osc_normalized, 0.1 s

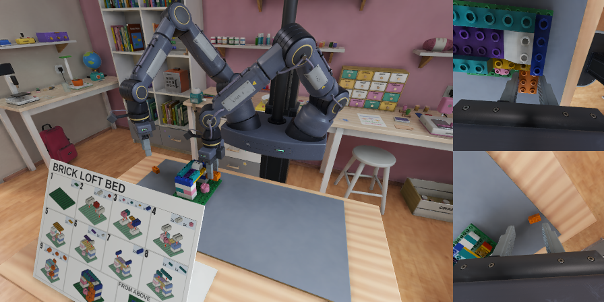R 439 -402 130, 0 0 -100, -60 -80 0, 45. L 397 -145 64, 0 0 -100, -100 2 0, 30. Base. Camera 994 162 557, -79 -33 -51, -39 92 0

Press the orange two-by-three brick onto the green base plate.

[0.000, 0.000, 0.000, 0.000, 0.000, 0.000, 0.18, 0.000, -0.001, -0.023, 0.000, 0.000, 0.000, 1.00, 0.000, 0.000, 0.000]
